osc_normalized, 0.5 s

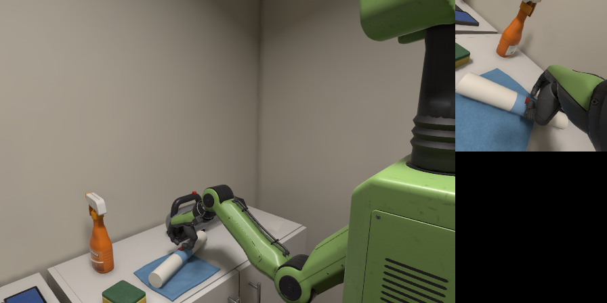R 670 -77 54, 13 3 -99, 97 19 13, 4, tips 17 33 106, 18 59 107, 6 44 73, -10 40 66. Camera -7 415 533, 68 -70 -22, -72 -70 0

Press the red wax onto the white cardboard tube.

[0.000, 0.000, 0.000, 0.000, 0.000, 0.000, 1.00, 0.000, 0.035, -0.006, 0.007, -0.063, -0.005, 0.000, 0.000, 0.000, 0.000, 0.000, 0.000]
